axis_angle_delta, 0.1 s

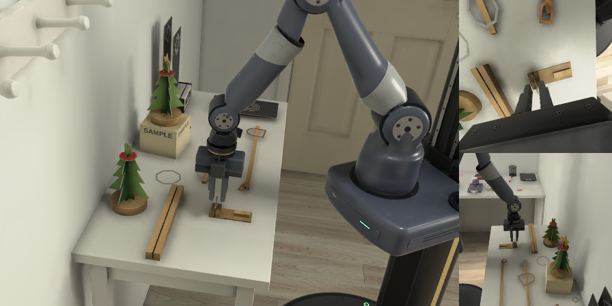R 417 -172 54, 0 0 -100, -83 56 0, 16. Base. Camera 960 840 867, -42 -75 -52, -89 45 8

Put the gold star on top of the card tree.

position: 0.1 0.0 -1.0; rotation: -0.86 0.49 0.17 0.3
base: 0.0 0.0 0.0
